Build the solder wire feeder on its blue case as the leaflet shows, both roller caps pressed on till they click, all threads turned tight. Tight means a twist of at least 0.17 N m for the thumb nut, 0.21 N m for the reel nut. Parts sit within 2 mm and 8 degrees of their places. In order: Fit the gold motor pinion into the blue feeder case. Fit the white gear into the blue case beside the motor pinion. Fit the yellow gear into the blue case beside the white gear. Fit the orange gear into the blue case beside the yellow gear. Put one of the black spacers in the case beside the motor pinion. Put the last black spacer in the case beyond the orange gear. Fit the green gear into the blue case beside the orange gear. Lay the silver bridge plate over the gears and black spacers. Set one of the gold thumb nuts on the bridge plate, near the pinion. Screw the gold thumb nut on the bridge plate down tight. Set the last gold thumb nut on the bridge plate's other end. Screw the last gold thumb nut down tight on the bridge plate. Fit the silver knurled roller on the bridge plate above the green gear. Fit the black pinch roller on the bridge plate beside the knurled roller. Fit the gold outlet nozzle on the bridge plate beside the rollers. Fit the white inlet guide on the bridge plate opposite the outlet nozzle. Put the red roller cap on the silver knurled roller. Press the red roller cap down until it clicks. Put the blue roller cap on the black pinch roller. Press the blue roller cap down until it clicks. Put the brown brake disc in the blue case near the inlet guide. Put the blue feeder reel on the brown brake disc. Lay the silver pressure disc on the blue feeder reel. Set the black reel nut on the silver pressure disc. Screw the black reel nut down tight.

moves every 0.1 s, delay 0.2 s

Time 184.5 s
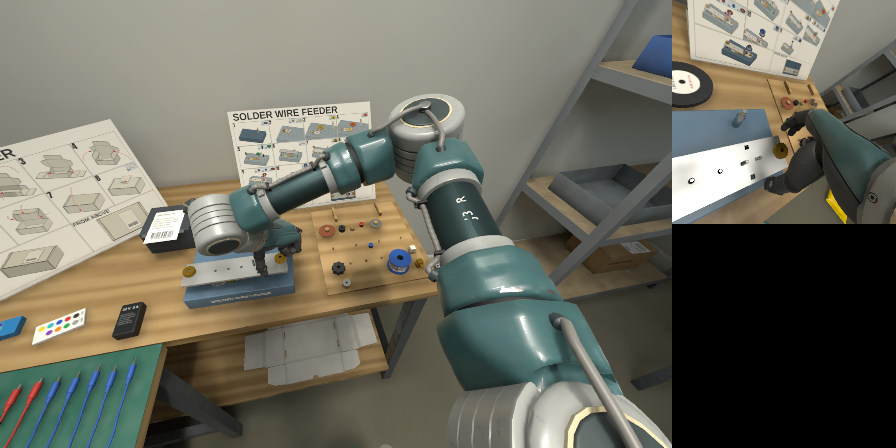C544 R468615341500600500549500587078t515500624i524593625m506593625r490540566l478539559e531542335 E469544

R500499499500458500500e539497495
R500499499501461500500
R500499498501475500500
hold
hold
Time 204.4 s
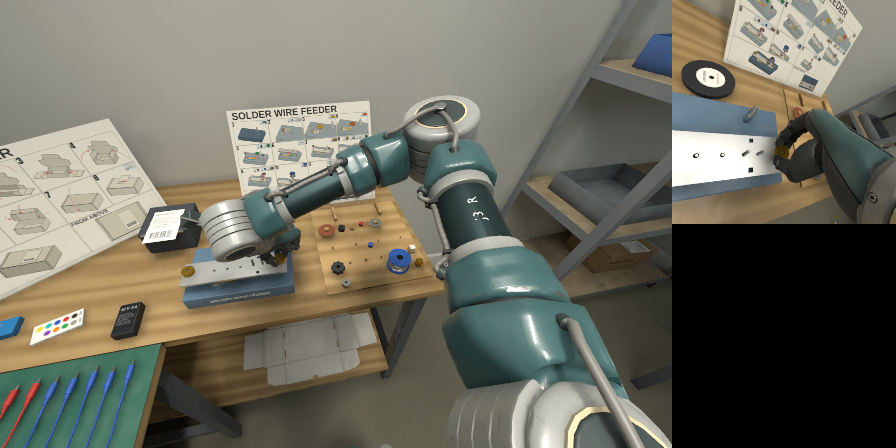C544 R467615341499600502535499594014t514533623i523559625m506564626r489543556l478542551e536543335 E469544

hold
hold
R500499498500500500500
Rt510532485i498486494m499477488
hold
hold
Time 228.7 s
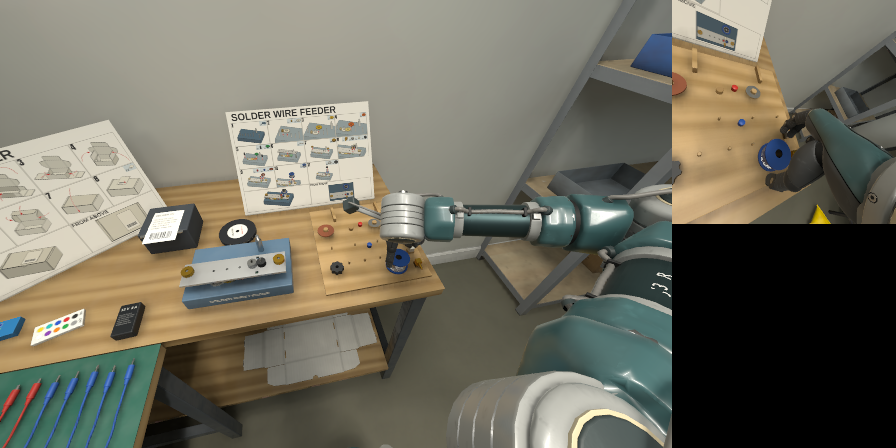C544 R536621351500600500549500587068t515505625i524588625m506589625r490540566l478539559e601556301 E469544

R500500499501501500500
hold
R499499499500500500500
hold
hold
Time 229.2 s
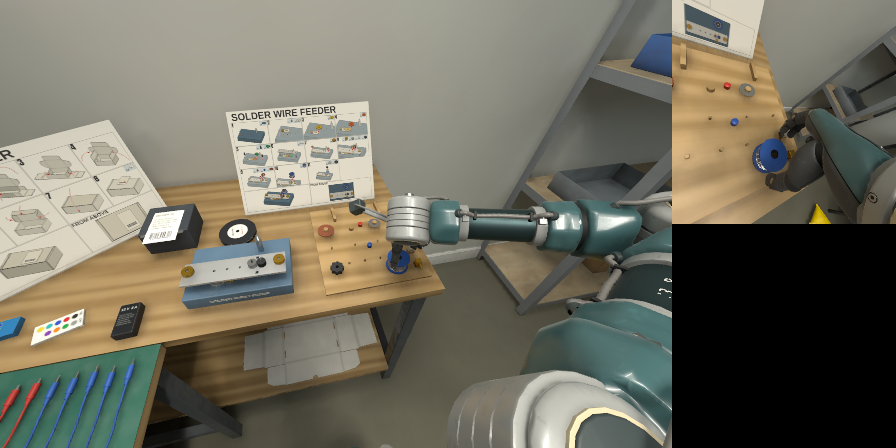C544 R538622351500600500550500587068t515505625i524588625m506589625r490540566l478539559e602556300 E469544

R499505499
R498512499
R499514499
R499512498
R500509498
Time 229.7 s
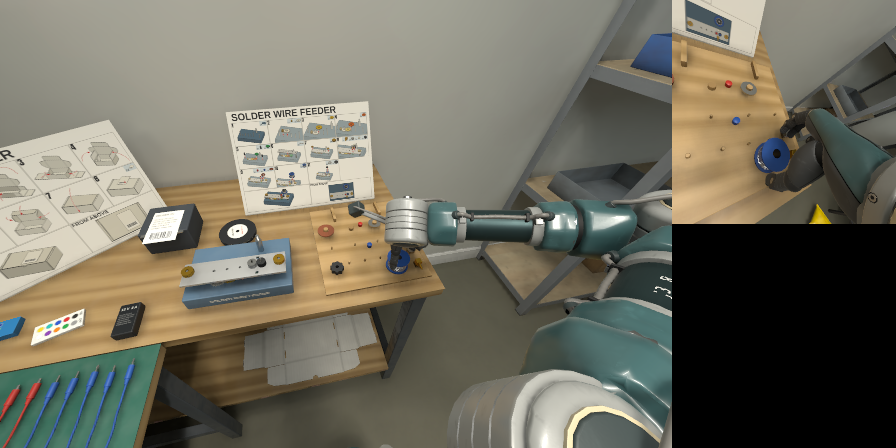C544 R538624351500600500550500587068t515505625i524588625m506589625r490540566l478539559e601556301 E469544

R500507499
hold
R499500499
hold
hold
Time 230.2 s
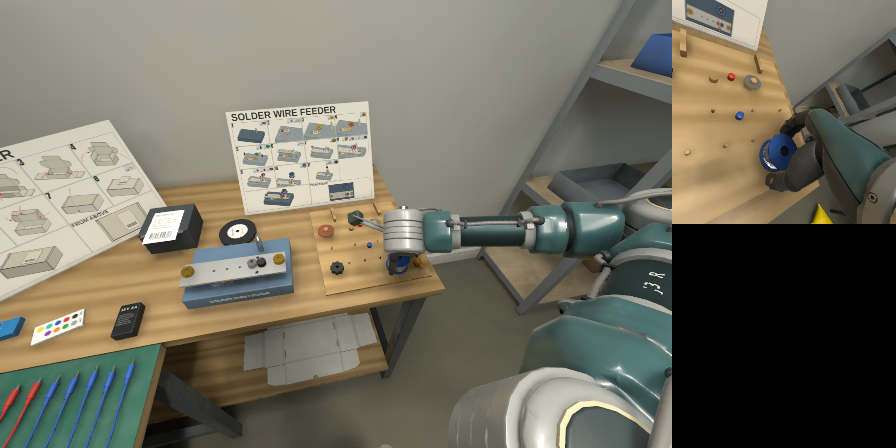C544 R538629351500600500550500587068t515505625i524588625m506589625r490540566l478539559e600556302 E469544

Rt500502500i500498500m500497500
Rt500504500i500495500m500495500
Rt500504500m500495500
Rt500504500i500495500m500495500
Rt500504500i500495500m500495500
Rt500504500i500495500m500495500
Rt500504500i500495500m500495500
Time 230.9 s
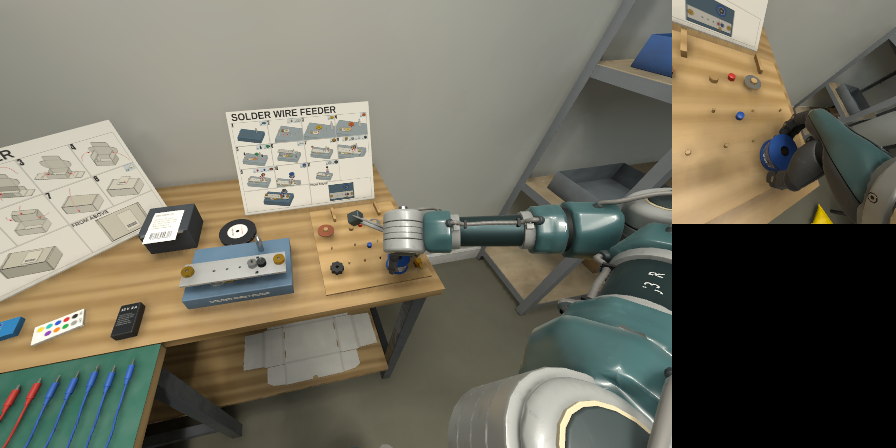C544 R538629351500600500550500587058t515509625i524583625m506583625r490540566l478539559e600556302 E469544

Rt500504500i500495500m500495500
Rt500504500i500495500m500495500
Rt500504500i500495500m500495500
Rt500501500i500499500m500499500
Rt500508499i500497499m500497499r500500499
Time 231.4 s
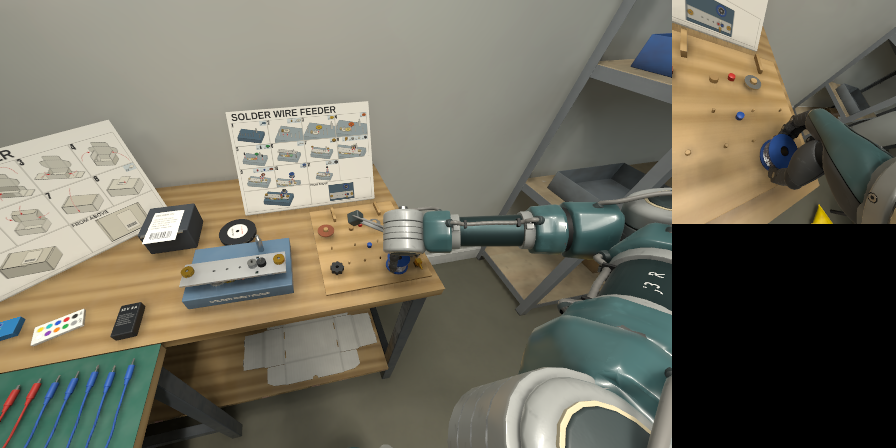C544 R538629351500600500550500587044t515515625i524574626m506574626r490540566l478539559e600556302 E469544

Rt501515498i499494499m500494498r500500497l501500497
Rt501519496i499491498m500491497
Rr500500497
Rt501517497i499489498m500489497r500500497l501501498
Rl501501498
Rr500500497l500501498
R498498498
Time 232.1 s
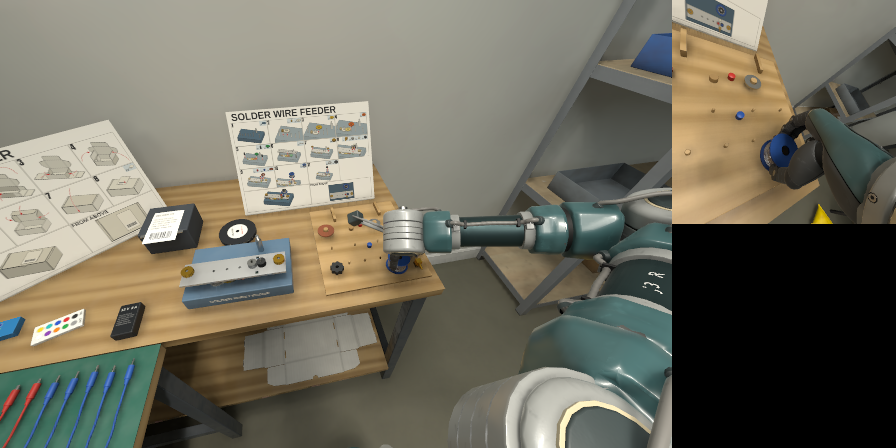C544 R538629351500600500550500587039t515519624i524573625m506573625r490540562l479540555e600556302 E469544

R494496495t501518497m500491498r500501497l500500498
R489495493
R490498495r500501497l500501498
R495503497
R499502498
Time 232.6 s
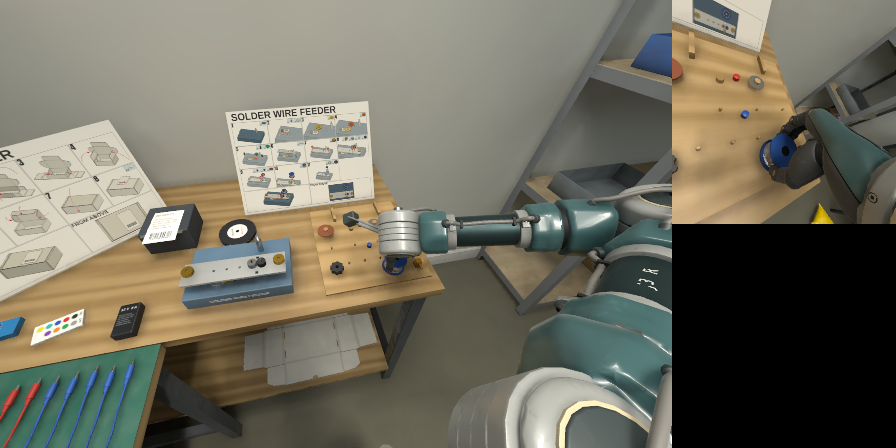C544 R535628349500600500550500587039t515518624i524572625m506573625r490541558l479540553e599556304 E469544

Rm500490497r500501499l500501499
hold
hold
R500500499t501517497i498493499m500491498r500501499
Rt501507501i499502502m499488493r500501500
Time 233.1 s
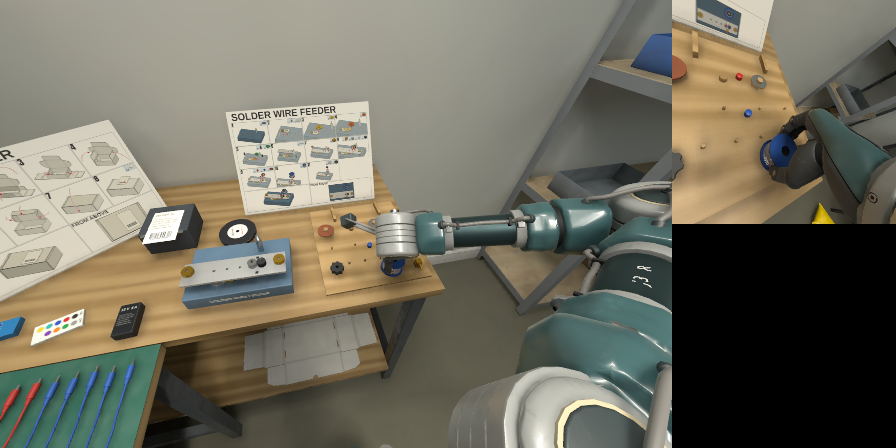C544 R534629349500600500550500587039t515518624i524572625m506573625r490542556l478542551e598556305 E469544

Rt500491502i497517502m499472474r500499502l501499501
Rt500477500i495525500m499472461r500498506l500499501
Rt499477498i493527497m501478458r500499506l501497505
Rm502488469r500499504l500498505
Rt500493498r500500502
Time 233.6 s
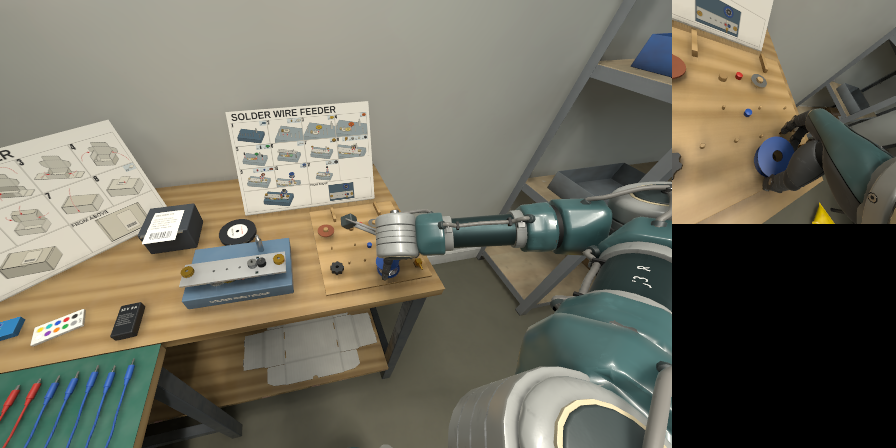C544 R535629349500600500550500587059t516497625i520594627m505548596r490541560l478541552e598556305 E469544

Rt500497499i499502499m500499495r500500502l500500502
Rm500500498r500500502l501500502
Rr500500502
Rt500505501i500499500r500499502l500500502
R499492499t499512502i499494501l500500502
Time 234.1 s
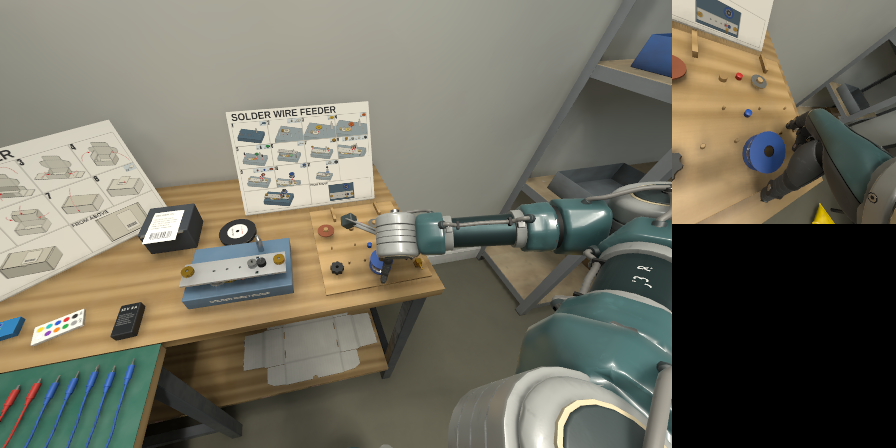C544 R535629349500600500550500587070t515488623i516603625m506543574r490541564l479539558e598556305 E469544

R499482499t499516501i499490500
R502478499500503500500t500513500i500493499
R507479499500508500500t500510500i500495499
R509486500500513500500t500511500i500493499
R510494500500516500500t500513500i500489500
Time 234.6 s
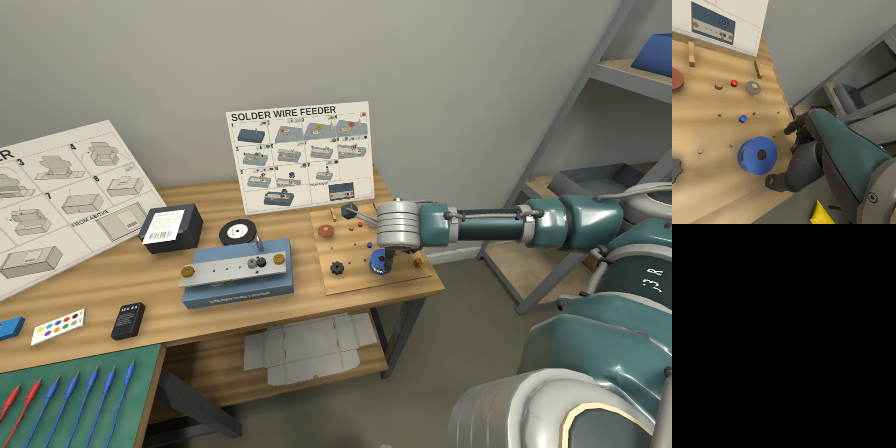C544 R535622349500600500553500585047t515505624i515590626m506543574r490540566l479539560e599556304 E469544

R511499501500518500500t500511500i500489500
R513500500500519500500t500509500i500488500
R513500500500519500500t500508500i500488500
R512501501500518499500t500499500i500497500
R512501501500518499500t501513497i501486497m500500498r500501498l500500498
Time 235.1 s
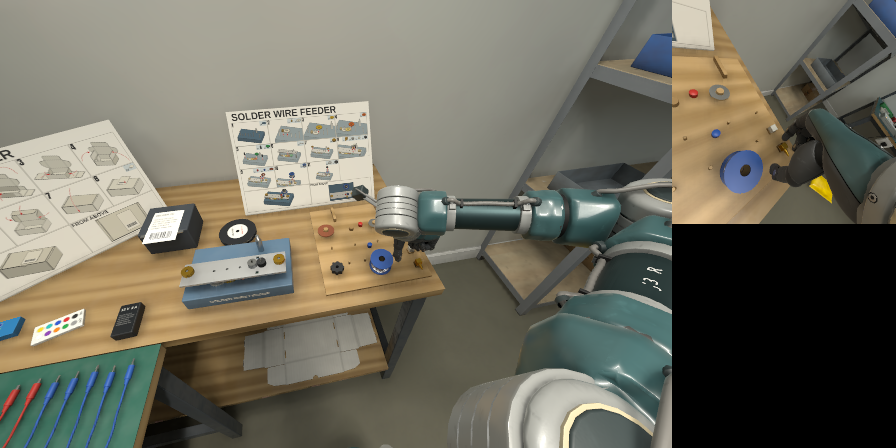C544 R542620350499600500576500564023t515521625i515575626m506543574r490540566l479539560e598555304 E469544

R512501500500518500500t500502500i500496500m500501500r500501500l501500500
R513501500500518500500t501507498i501492498m500501500
R512501500500518500500t500496501i500503501m500500501r500500501l500500501
R509502500500515500500t500504499i500496499
R506503500500512500500t501515496i502486496m500500498r500500498l500500498
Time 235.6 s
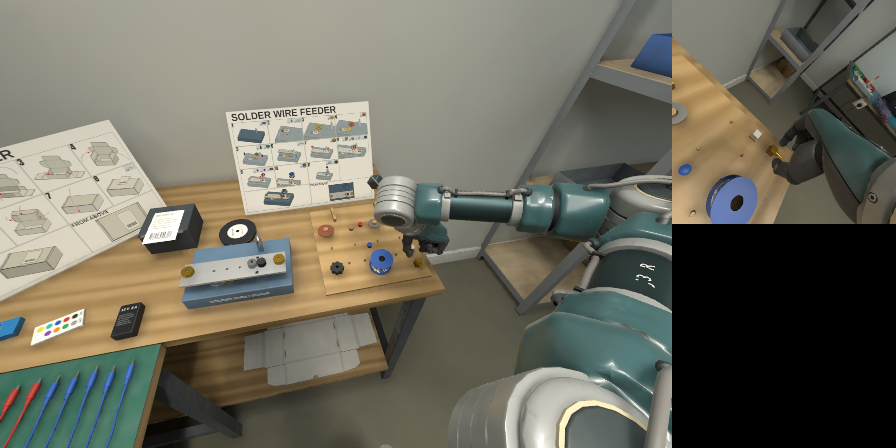C544 R549621351500600500594500535010t515529623i516564624m506544574r490541566l479539560e597555306 E469544

R504506500500508500500t500499500i500501500m500500501r499500500l501500500
R503508500t500494502i499508502m500500501r500500501l500500501
R502507499t499490503l500500501
R501503498i499504501
hold
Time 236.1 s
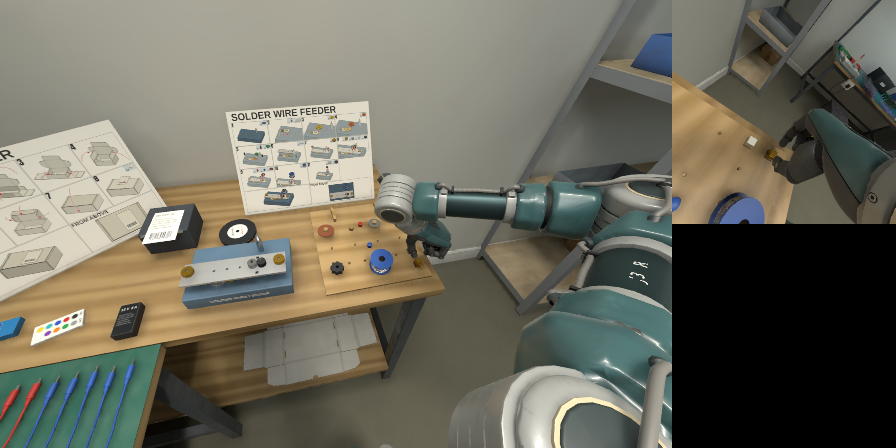C544 R552624351499600500598501520010t515529624i516565625m506544574r490540566l479539560e596555307 E469544

hold
R500507500
R500514500501500499500
R500514499
R499510499500500500500
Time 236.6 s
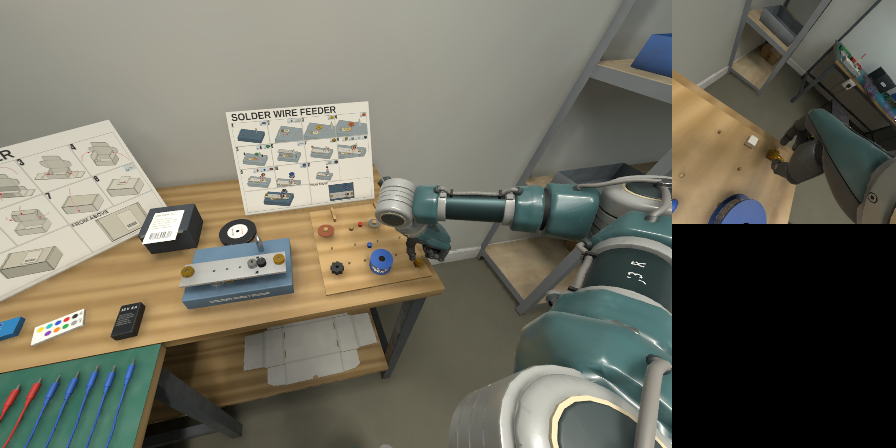C544 R552627352500600500598500520014t515527625i515567625m506544574r490541566l479539560e596556307 E469544

hold
hold
R500499498
hold
Rt500505500i500498500
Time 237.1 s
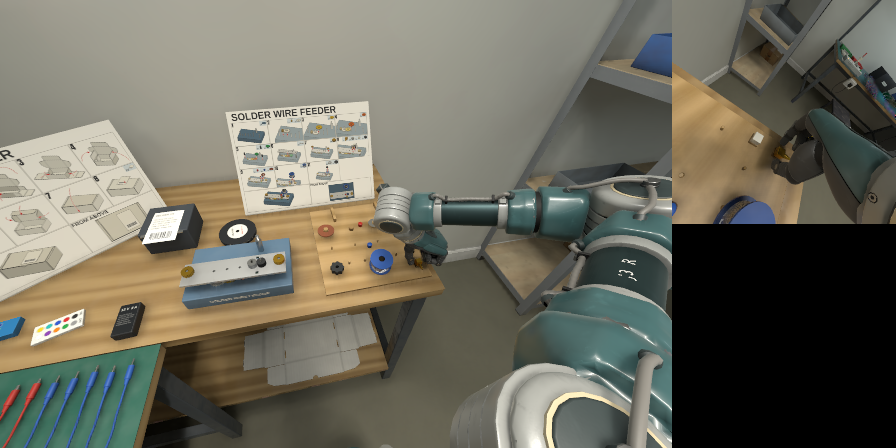C544 R552631352500600500598500520014t515527625i515567625m506544574r490541566l479539560e595556309 E469544

Rt500507500i500496500
Ri500495500
Rt500506500i500495500
Rt500505500i500495500
Rt500500499i501495500
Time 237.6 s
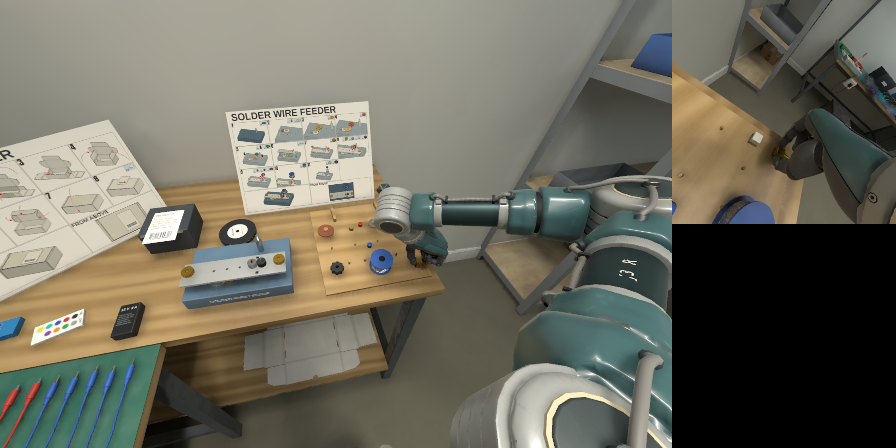C544 R552631351500600500598500520005t515533625i515562625m506544574r490541566l479539560e595556308 E469544

Rt500503499i500498499
Rt501509497i501493497m500500498r500500498l500500499
Rt502515496i502489496m500500497r500500497l500500497
Rt501516495i502487496m500500497l501500497
Rm500500497r500500497
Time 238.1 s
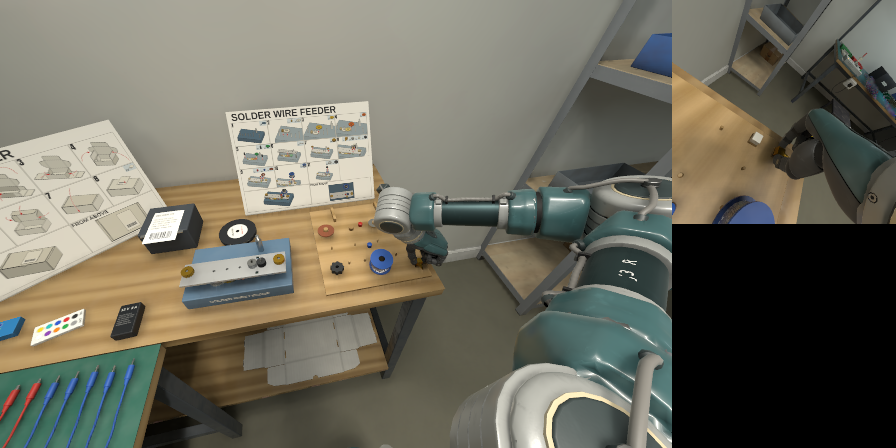C544 R552631351500600500598500520002t515535624i516560625m506544573r490541565l479539559e595556308 E469544

Ri502487495m500500497r500500497l501501497
R499498499t502514495m500500497
R497491498m500500497r499500497l500500498
R491482497m500500497l500500498
R477477495m500500497r500501497l500500498
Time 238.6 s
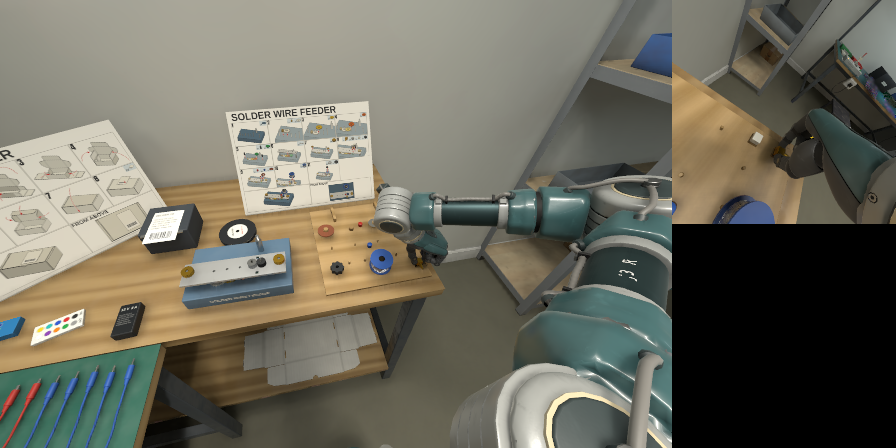C544 R552630351500600500598500520001t515536624i516560625m507544569r491540561l479540555e595556308 E469544

R463477493
R454482491m500500497r500501498l500501498
R449486490500501500500e465492528
R448489489e459491529
R448489489m500501499r499501499l500501499e454485527
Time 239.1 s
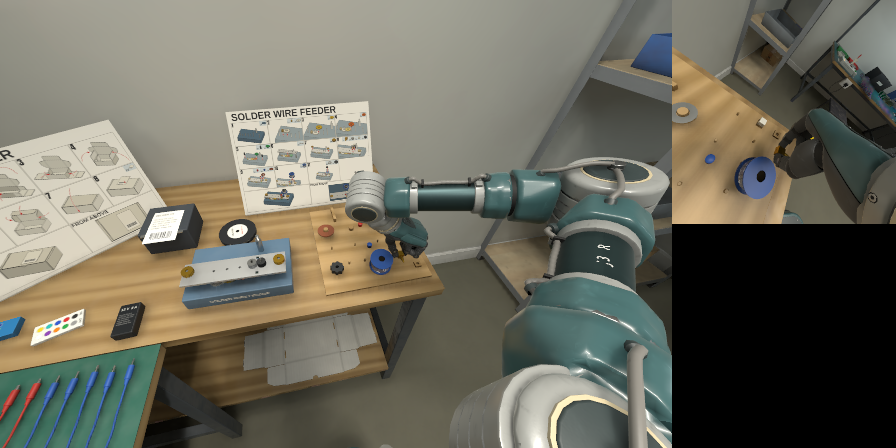C544 R535620349500600500598500520001t515536624i516560625m507544564r490541557l479541552e587555316 E469544

R447491488e452477524
R449491490e450471519
R460492492e459476512
R472494494e471481506
R478495494e475484504
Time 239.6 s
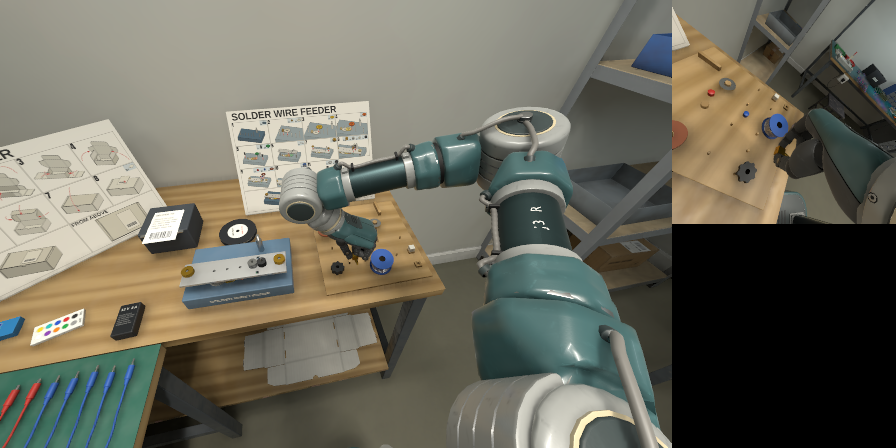C544 R508615344500600501598499520001t515536624i516560625m507545563r490542556l478542551e562544330 E469544

R476496493e466467500
R470495493e447440490
R460491493500501500500e437443485
R452488491e440466486
R449490489e447488490
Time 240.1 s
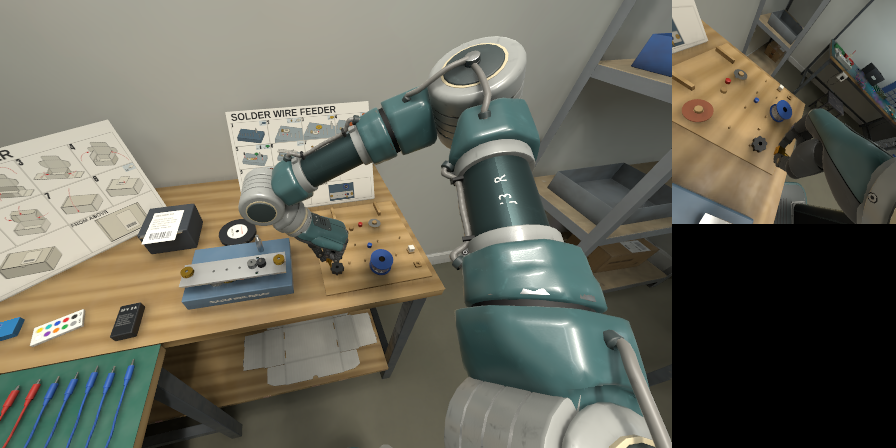C544 R493613341500600500598500519001t515536624i516560625m507545563r489542556l478542551e541527330 E469544

R449493490e453498491
R451495490500500501500e457504492
R455497490
R462498491
R472501493
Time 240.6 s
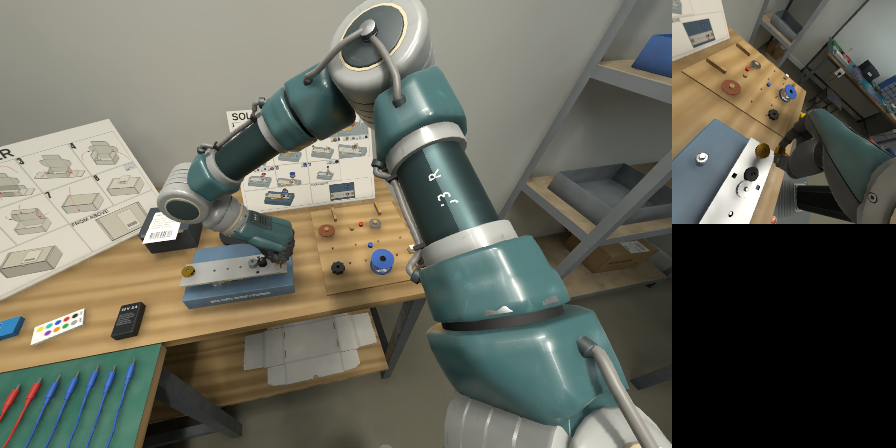C544 R467609336500600500598500518001t515536624i516560625m507545563r489542556l478542551e513518325 E469544

R484504495
R493505497
R498503499
R499501499
hold
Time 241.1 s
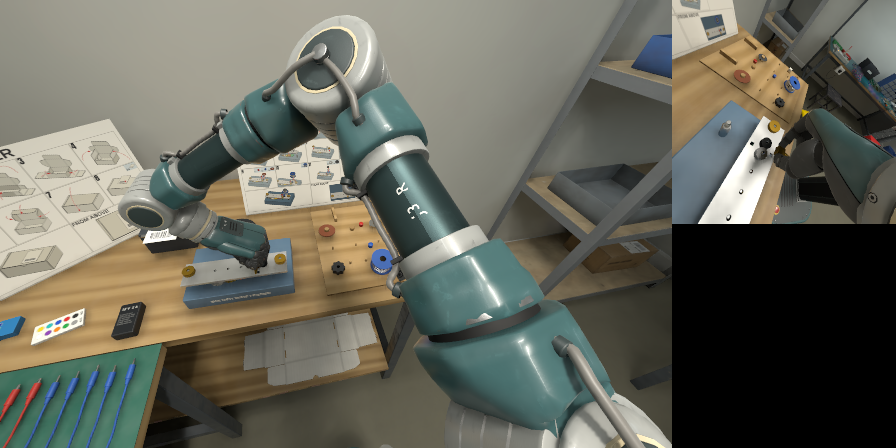C544 R457610334500600500598500518001t515536624i516560625m507545563r489542556l478542551e502522323 E469544

hold
R500500498500502500500e497499498
R500502498500504500500e493496495
R499503499500504500500e491495494
R499503499
R500503499
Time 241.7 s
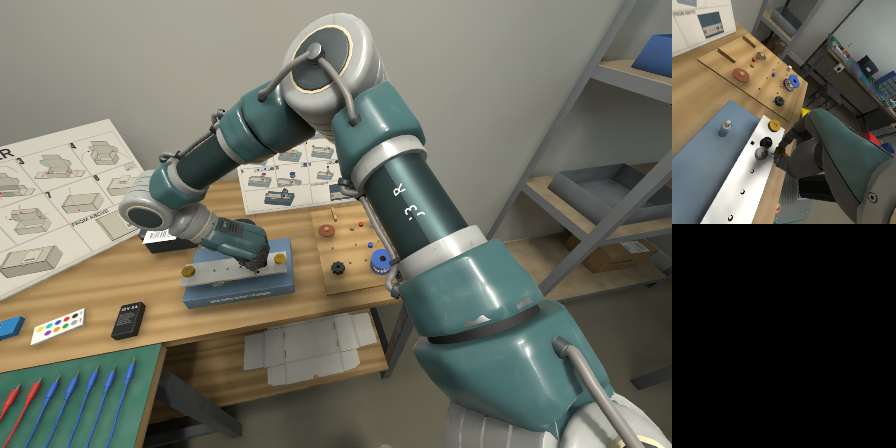C544 R457611334500600500599500515001t515536624i516560625m507545563r489542556l478542551e500521322 E469544

R500504499
R500504499
R500504499
R500503499
R499503498e496501498
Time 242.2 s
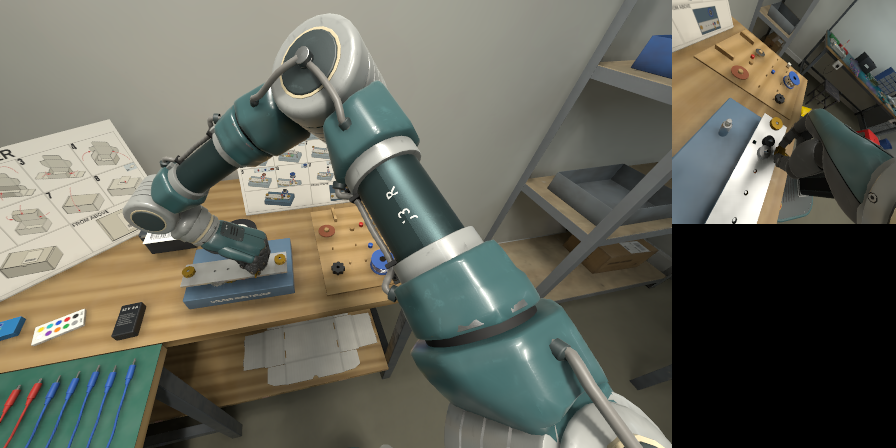C544 R456614334500600500599500514001t515536624i516560625m507545563r489542556l478542551e499521321 E469544

R499503498
R500502499
R500502499
R500503499
hold
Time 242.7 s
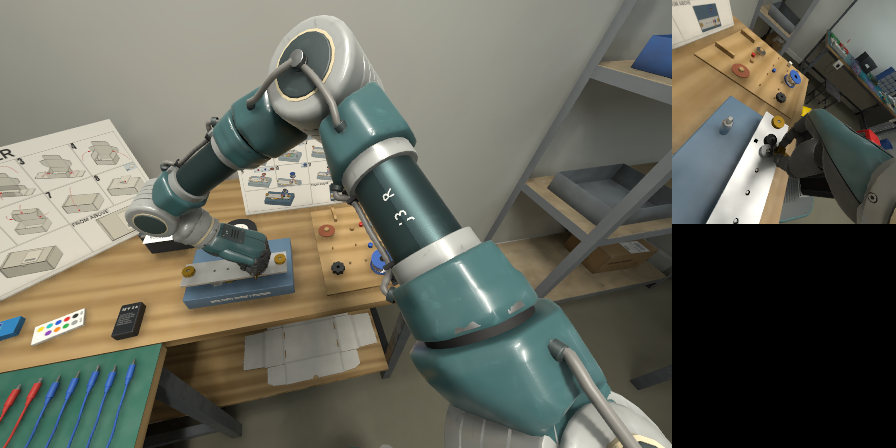C544 R456615334500600500599500514001t515536624i516560625m507545563r489542556l478542551e498521321 E469544

hold
Rt502510497i502488497r500501500
Rt501504499i501496499
Rt500499500i500501500r500499500
Rt500499500r500499500
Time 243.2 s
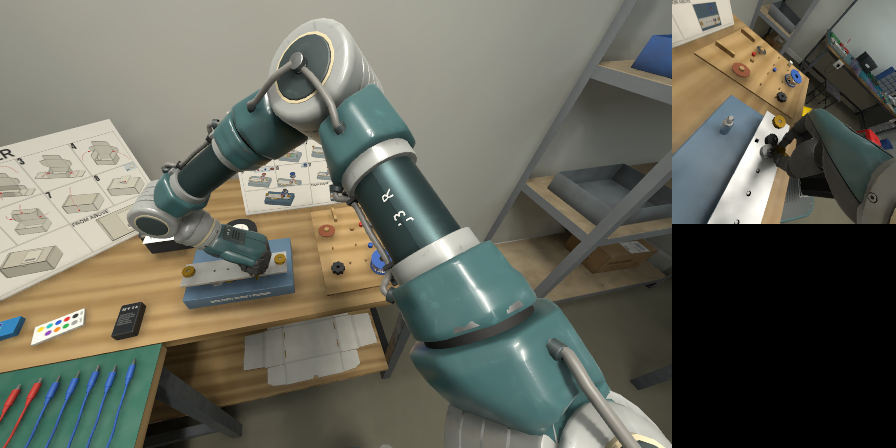C544 R456616334500600500599500514001t515536624i516560625m507545563r490542556l478542551e498522321 E469544

Rt500498500i500502500
Rt500498500i500502500
Rt500494500i499505500m500500501r500500501l500500501
Rt500494500i499505500m500498504r500500503l501498503
Rm500497506r500499503l501498505
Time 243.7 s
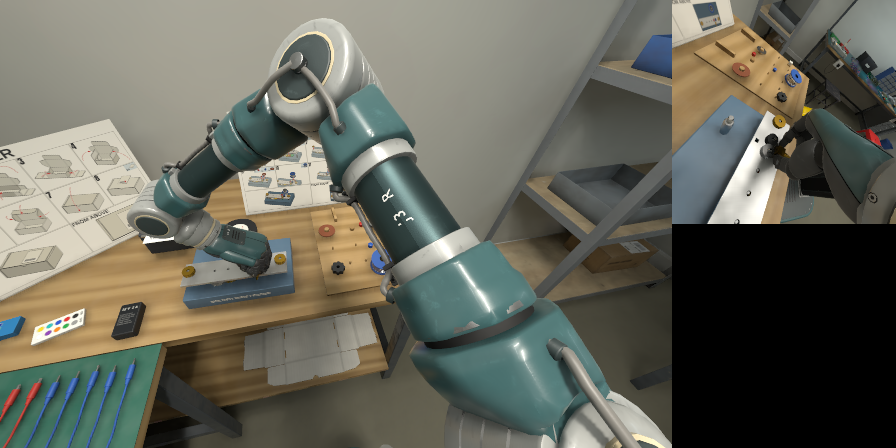C544 R456616334500600500599500514005t515533624i516563625m507545563r490542556l478542551e498522321 E469544

Ri500502500m499500505r500499507l500499503
R500499499t500499500m500500504r500499505l500499505
R500491499r500500504
R502482499m500500502r500500502l501499504
R516481503i500498500m500500502r500500502l501500502e520491505
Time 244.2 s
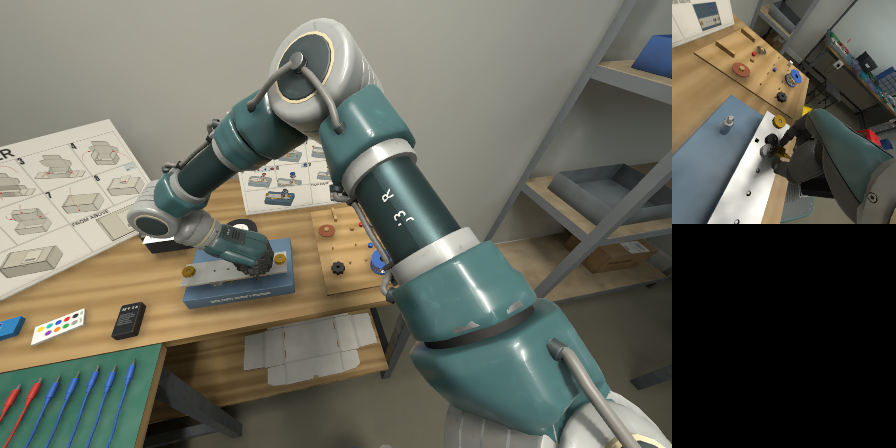C544 R457616334500600500599500514013t515528624i515568625m506543569r490540563l478540556e498522321 E469544

R533486508501499500500m500500502e533491510
R545493513i500499500m500500502e541491510
R550499514500499500500m499500502e542493509
R551503515e546501511
R551505514500499499500m500501501e553514515
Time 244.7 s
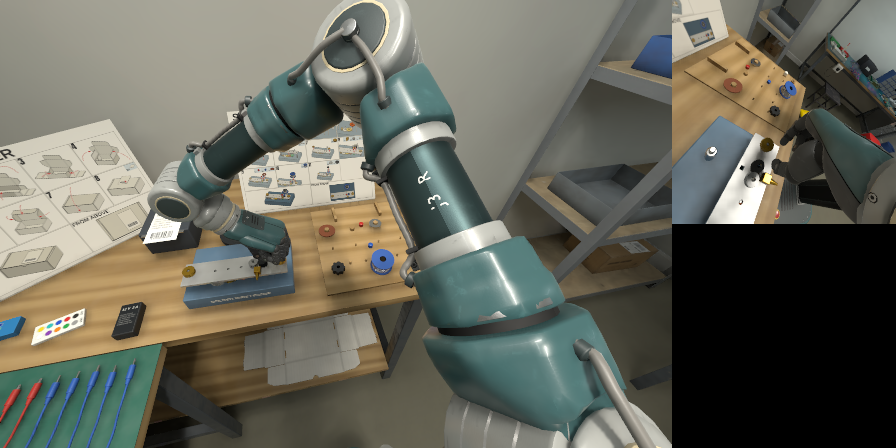C544 R469609338500600500599500515013t515527624i515567625m507543572r490540566l479539560e511516324 E469544

R551508514500499499500e557522514
R551509515e558525510
R551508514500499499500e558525505
R551508514e557522499
R551508514501499500500e554523494
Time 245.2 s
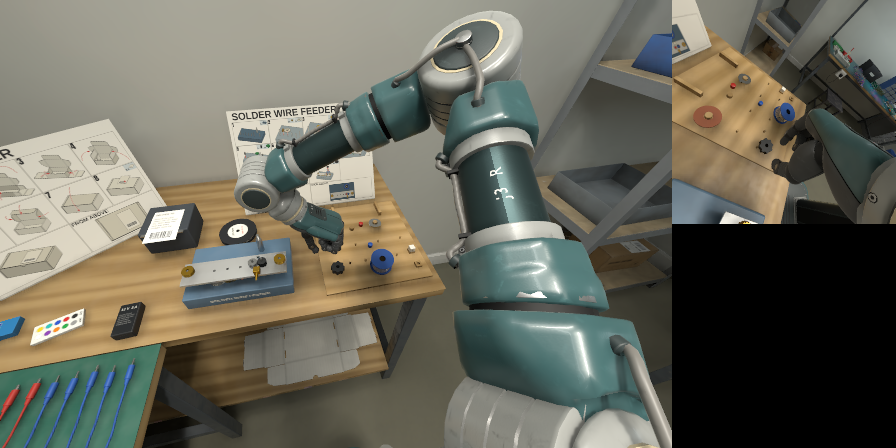C544 R496612346499600500599501516013t515527624i515567626m506544574r490540566l479539560e540523329 E469544

R551508514501499500500e553525490
R551508514501499499500e551529487
R550509515500499499500e549530483
R549510514500499499500e545527480
R547511513e539526479
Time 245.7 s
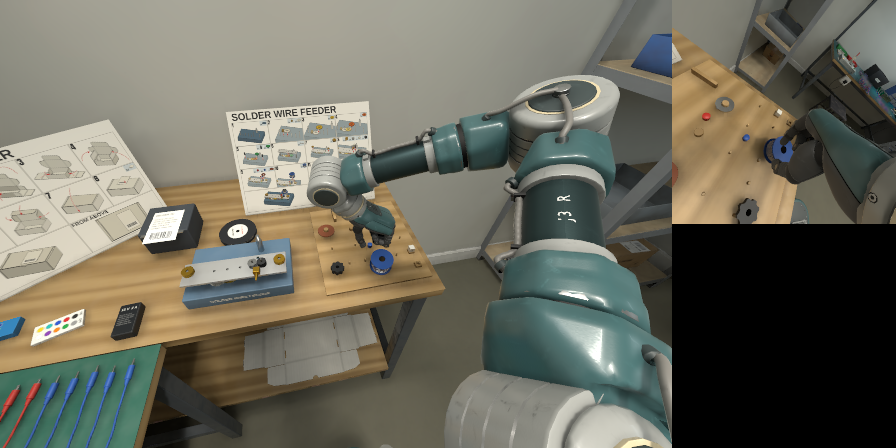C544 R523617354500600500598500518013t515527624i515567626m507544574r490540566l479539560e569536325 E469544

R539512510501499500500e529522482
R531512508
R521509506
R513506503
R506503501
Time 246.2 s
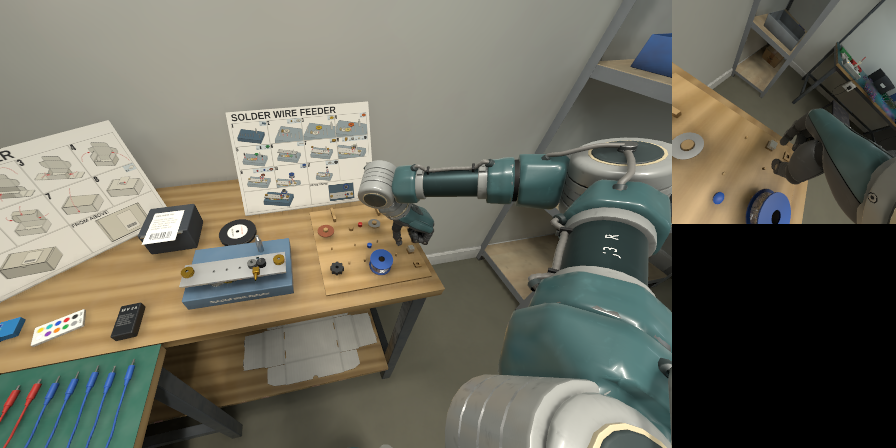C544 R546623361499600500598501520013t515527624i515567626m507544574r490540566l479539560e587548315 E469544

hold
hold
hold
R499506499
R499513499e497507503
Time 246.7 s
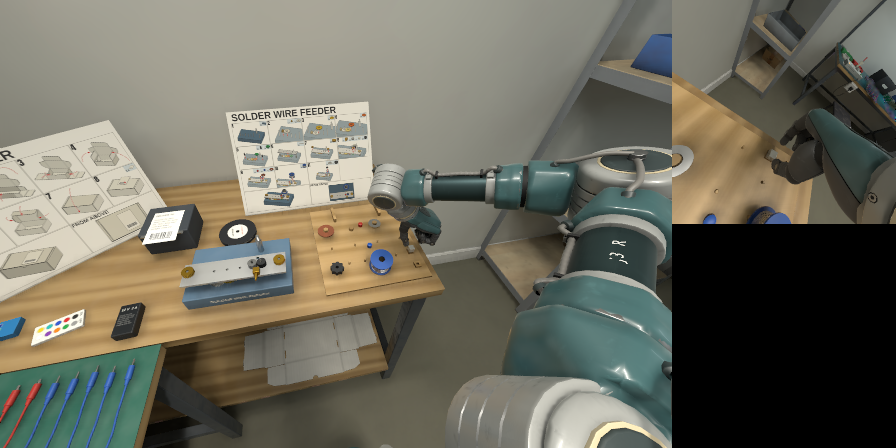C544 R550625362500600500598500520013t515527624i515567626m507544574r490540566l479539560e589550314 E469544

R500514499500500499500e499510502
R500510499
R500505499
hold
hold
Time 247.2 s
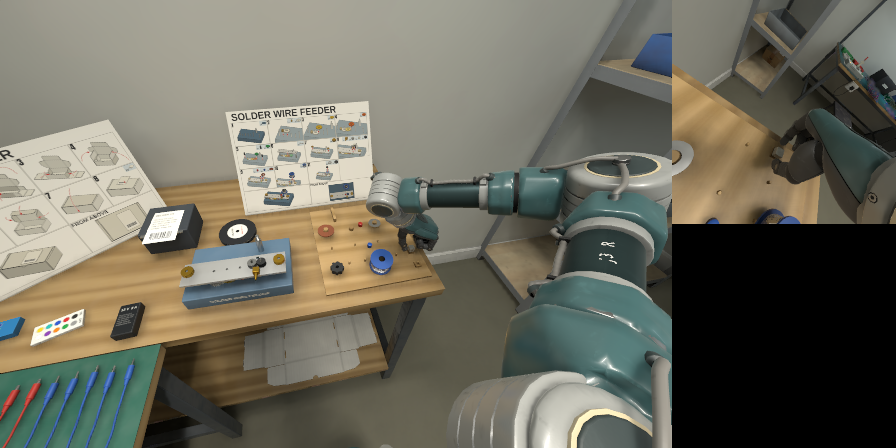C544 R549630362500600500598500520013t515527624i515567626m507544574r490540566l479539560e588552315 E469544

hold
Rt500505500i500495500
hold
Rt500505500i500494500
Rt500504500i500494500
Rt500504500i501494500
Rt500504500
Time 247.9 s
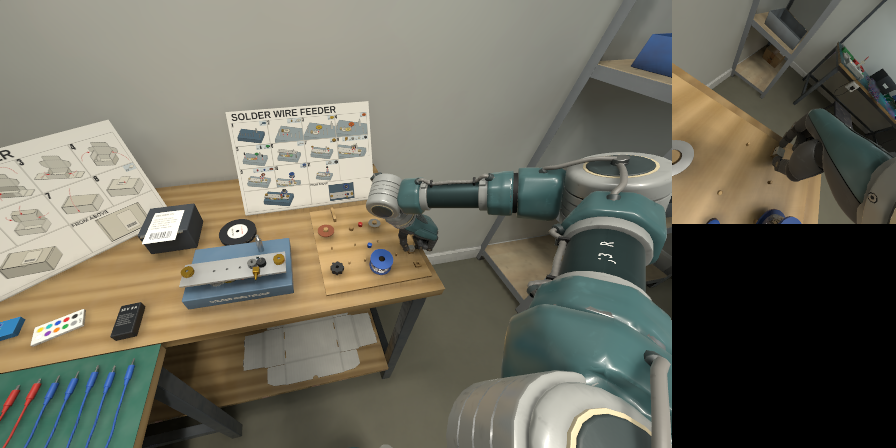C544 R550631363500600500598500520006t515532624i515562626m507544574r490540566l479539560e588552315 E469544

Rt500504498i501495498
Rt501510497i502490496m500500497r500500497l500500498
Rt501514495i502485494l501500497
Ri502487495m500500497r500500497
Rt502515495i502487495m500500497r500500497l501501497
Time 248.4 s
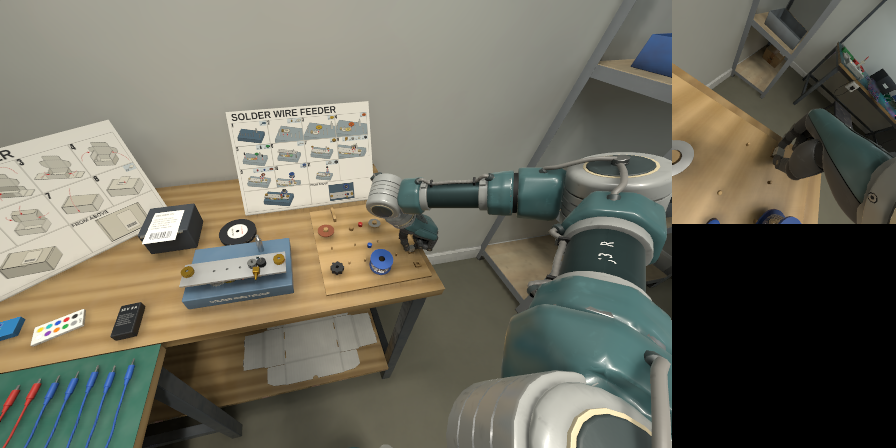C544 R550631363500600500598500520002t515534624i516558625m506544573r490540565l479539559e588552315 E469544

Rm500500497
R498494498m500500497r500500497l500500498
R495486498i502486495m500500497r500501497l500500498
R484479496
R470477493m500500497r500501497l500501498
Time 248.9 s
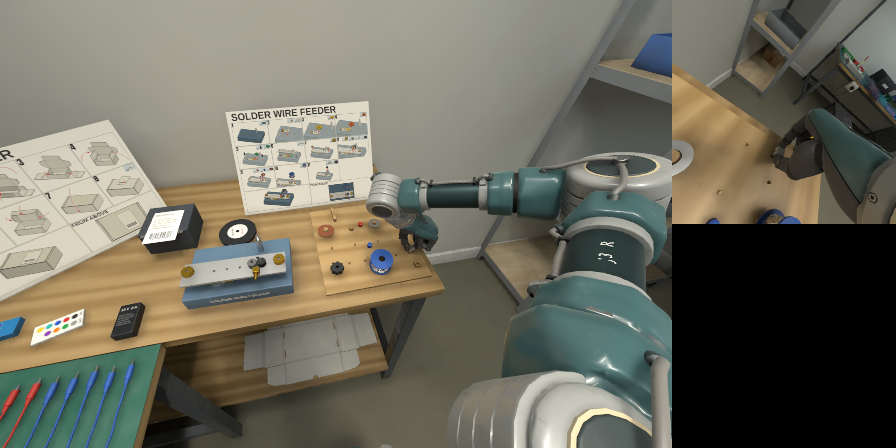C544 R549630362501600500598500520002t515535624i516558625m507544568r490540560l479540555e588552315 E469544

R458478491
R452482490m500500497r500501498l500501498e469488521
R450486489500501500500e464489522
R448489488e461491521
R448491488e459492519
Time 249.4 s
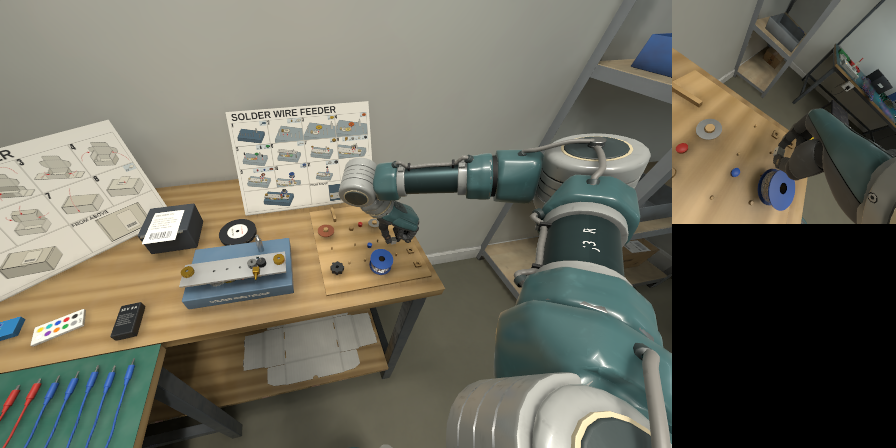C544 R533619359501600500598499520002t515535624i516558625m507544564r490542557l478541552e579548322 E469544

R448491489e456492517
R448490489e452486514
R448491488e449480510
R448491488500501501500e449480506
R448490489e448481502
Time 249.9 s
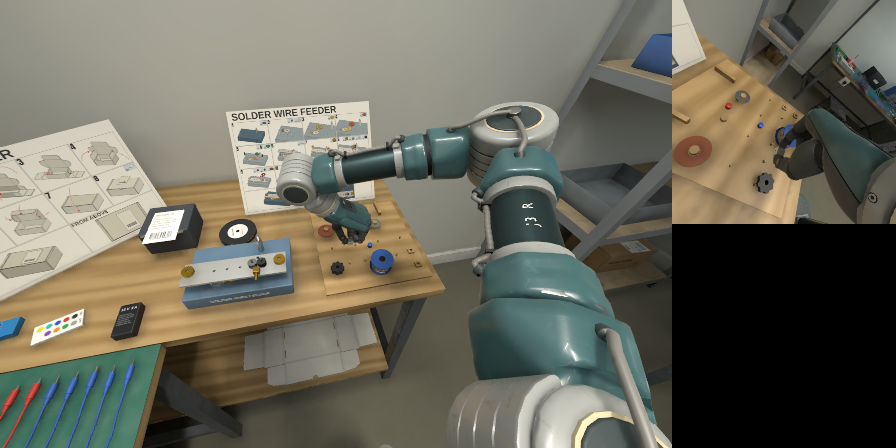C544 R505614354501600500598499519002t515535624i516558625m507544563r490542556l478541551e555542332 E469544

R448490489e448484499
R448492488e449490497
R449494489e449490493
R451496489e451494491
R456496490e458501491
